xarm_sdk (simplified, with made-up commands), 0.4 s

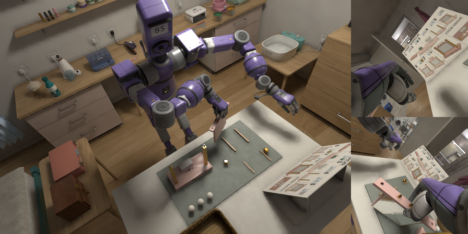R 378 131 198, 6 -13 -99, 91 42 0, 8, tips 15 31 124, 15 63 125, 7 45 63, -10 43 56. L 575 472 141, 49 26 -83, -86 2 -50, 22, tips 15 -28 125, 24 -65 126, 7 -65 126, -10 -40 66. Base. Camera 935 -371 1087, -60 26 -75, 55 82 -15
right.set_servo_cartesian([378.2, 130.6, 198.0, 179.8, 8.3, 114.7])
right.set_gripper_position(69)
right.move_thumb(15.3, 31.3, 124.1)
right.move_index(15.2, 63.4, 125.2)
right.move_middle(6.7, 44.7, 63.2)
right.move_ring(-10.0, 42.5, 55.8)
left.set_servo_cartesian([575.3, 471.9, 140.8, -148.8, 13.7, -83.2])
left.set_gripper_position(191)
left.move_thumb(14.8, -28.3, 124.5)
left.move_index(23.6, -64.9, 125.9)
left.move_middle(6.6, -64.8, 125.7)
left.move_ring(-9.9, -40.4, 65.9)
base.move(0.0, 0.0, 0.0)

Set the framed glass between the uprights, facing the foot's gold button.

right.set_servo_cartesian([372.3, 92.4, 203.0, 179.4, 9.6, 132.8])
right.set_gripper_position(0)
right.move_thumb(19.3, 66.3, 106.6)
right.move_index(22.2, 27.1, 106.5)
right.move_middle(6.7, 44.8, 63.2)
right.move_ring(-9.9, 42.5, 55.7)
left.set_servo_cartesian([575.0, 471.6, 140.7, -148.7, 13.8, -83.0])
left.move_ring(-9.9, -40.4, 66.0)
base.move(-0.2, 0.1, 0.0)
